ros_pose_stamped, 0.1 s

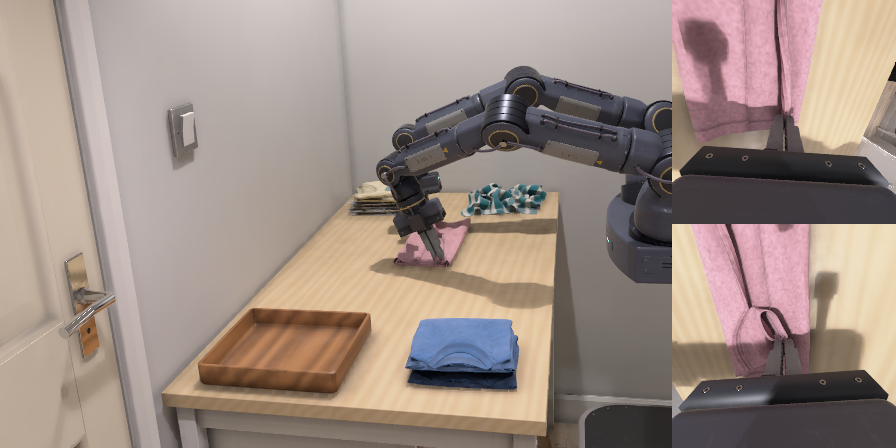R 623 -114 35, -18 0 -98, 98 0 -18, 3. L 557 123 27, -40 0 -92, -92 0 40, 3. Base. Camera 257 1844 634, 29 -91 -28, -96 -28 -8
right_pose: {position: {x: 0.6231, y: -0.1140, z: 0.0345}, orientation: {x: -0.703, y: -0.705, z: 0.064, w: 0.066}}
right_gripper: {position: 0.0034}
left_pose: {position: {x: 0.5575, y: 0.1229, z: 0.0266}, orientation: {x: 0.693, y: -0.692, z: -0.143, w: 0.144}}
left_gripper: {position: 0.0032}
base: {forward: 0.0000, left: 0.0000, turn_left: 0.000}

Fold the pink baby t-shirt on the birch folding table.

right_pose: {position: {x: 0.6258, y: -0.1148, z: 0.0301}, orientation: {x: -0.703, y: -0.705, z: 0.065, w: 0.068}}
right_gripper: {position: 0.0050}
left_pose: {position: {x: 0.5582, y: 0.1227, z: 0.0246}, orientation: {x: 0.692, y: -0.691, z: -0.146, w: 0.146}}
left_gripper: {position: 0.0000}
base: {forward: -0.0001, left: -0.0001, turn_left: 0.001}
